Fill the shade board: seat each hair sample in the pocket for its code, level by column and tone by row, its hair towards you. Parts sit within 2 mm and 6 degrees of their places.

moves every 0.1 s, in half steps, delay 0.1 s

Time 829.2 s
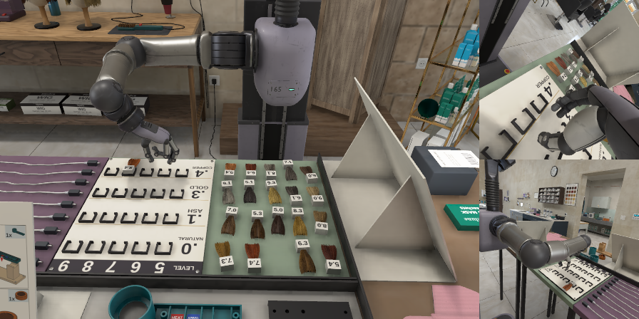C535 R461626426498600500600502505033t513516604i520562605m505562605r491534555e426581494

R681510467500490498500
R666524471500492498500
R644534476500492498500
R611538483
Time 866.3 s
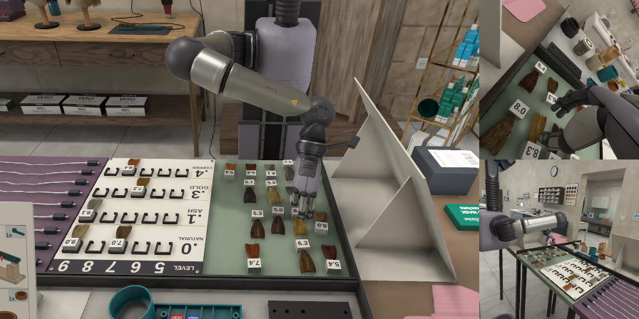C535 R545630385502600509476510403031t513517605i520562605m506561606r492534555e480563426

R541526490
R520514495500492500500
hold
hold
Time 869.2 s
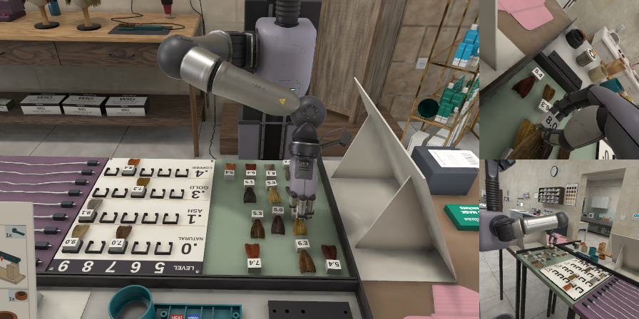C535 R532625381501600510486510401018t513522605i520553605m505553606r492535549e467561431

R315496477500494500500e367516585
R311498478500492500500
R309500478
R311500478500492502500
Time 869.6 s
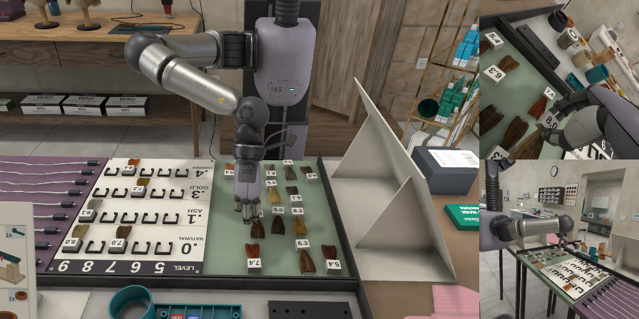C535 R503625377502599510490510401018t513522605i520553605m505553606r492535549e448564444

R311498478500494502500
R311498478500492502500e437526582
R309498478e449530570
R309500476500494500500e461532556
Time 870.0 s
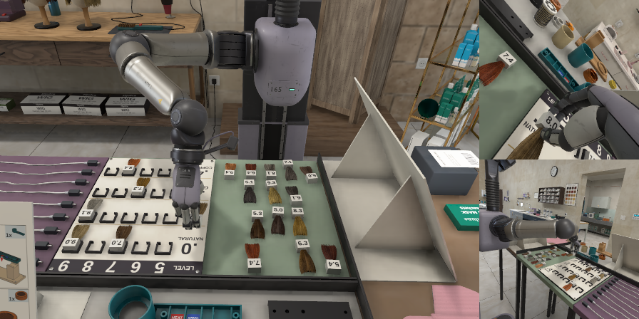C535 R475625374501599510493511401018t513522605i520553605m505553606r492535549e437567456

R309504476500494500500
R313510478500492502500
R330518479500492502500
R352528484
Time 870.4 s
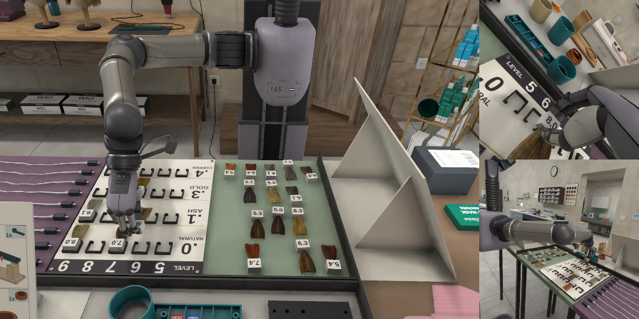C535 R446626370501599511497511401018t513522605i520553605m505553606r492535549e434571461

R389530487
R424528492498498502500
R457518496498498502500
Rt499508498m500496499
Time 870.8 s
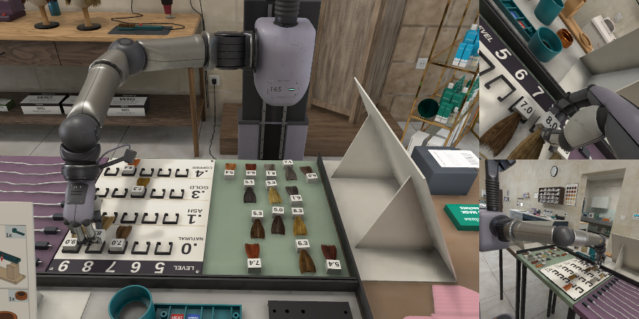C535 R431631368501599511498511401018t513522605i520553605m505553606r492535549e434573460

hold
hold
R502498500
hold
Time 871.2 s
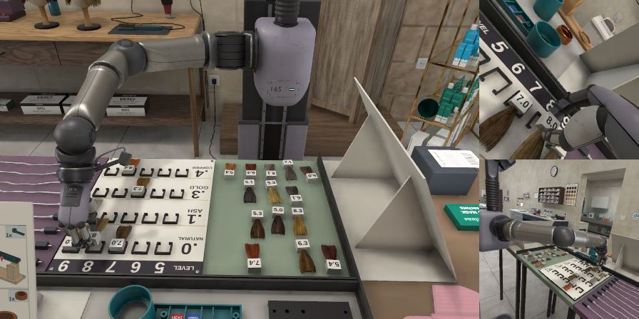C535 R430632368500599511499511401018t512523605i520553605m506554606r492535549e435573460

hold
R502508502498502502500
R502516502496504503500
R503522504
R502522502
R504518501t501508498
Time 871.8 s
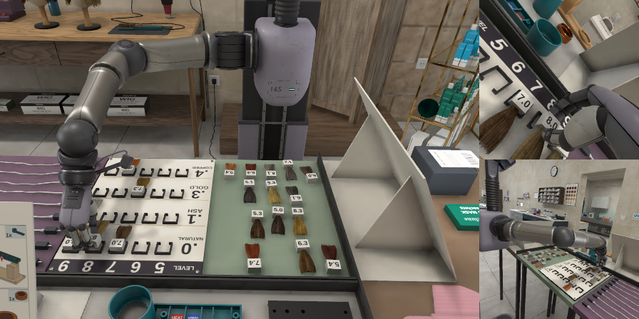C535 R430634368499600509497509400018t512523605i520553605m506554606r492535549e434574460

R504514501t501506499i499497499m500496499
R502508502t500502500i500499500m500499500
R502506502t500499500i500501500m500501500
Rt500498500i500502500m500502500
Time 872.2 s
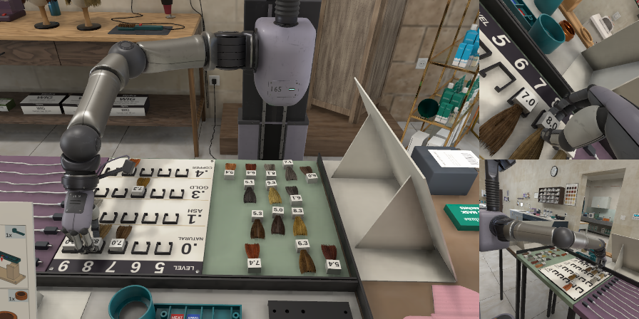C535 R430636368499600509497509400020t512522605i520554606m506554606r492535549e434574460

Rt500497500i500504500m500504500
Rt500496500i500505500m500505500
Rt500494500i500506500m500507499r500499503
Rm500504499r500499504
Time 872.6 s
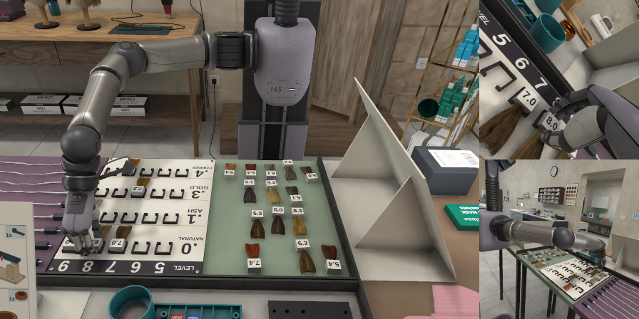C535 R430637368499600509497509400027t512518605i520558606m506558606r492535549e434574460

Rr500499505
Rt501500500
R502488500t501503500r500500502
R504478499t501501500i500501500m499501500
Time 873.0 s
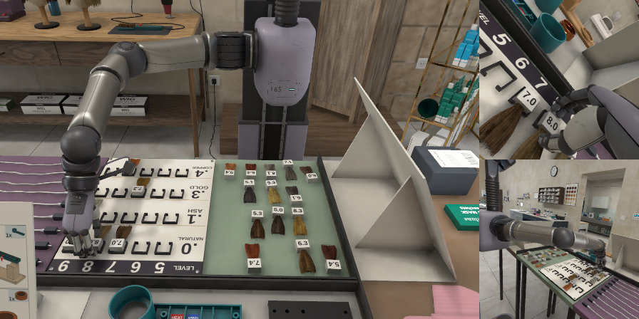C535 R430637368499600509497509400034t512515605i520561606m506561605r492534555e434574460

R514460500500494500500
R530448498498484500500
R562442495498466500500
R594446491498446500500e505494493
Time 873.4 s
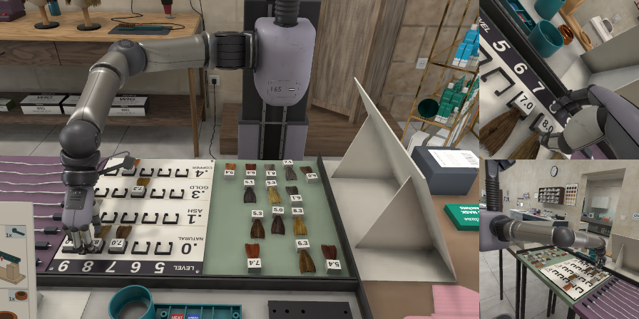C535 R433632368499600509501509400034t513516605i520562606m505562606r492534555e434572460

R632462488496426499500
R659478484496410499500
R677490481495400497500
R685494480495394497500
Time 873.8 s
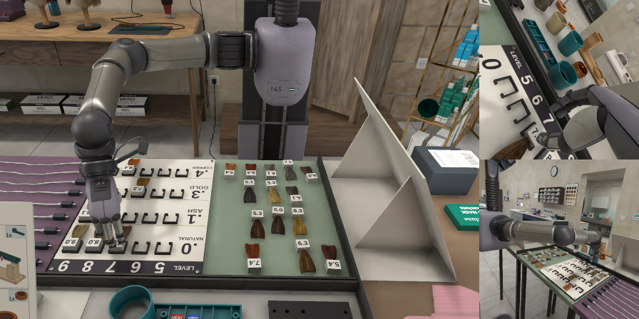C535 R451626365496600506538507408034t513516605i520562606m505562606r492534555e437572456

R687498482495392495500e559514419
R689498482495392495500e574520411
R689504482497392492500e594530404
R685510482497394492500
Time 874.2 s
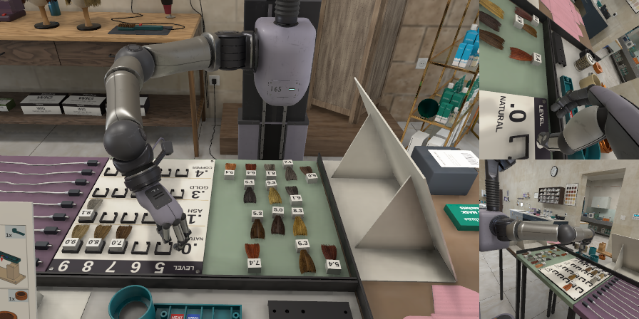C535 R479626362496600502581505442034t513516605i520562606m505562606r492534555e447574443

R669524484499404492500
R647536485499416494500
R612540490499436494500
R580534495497456496500
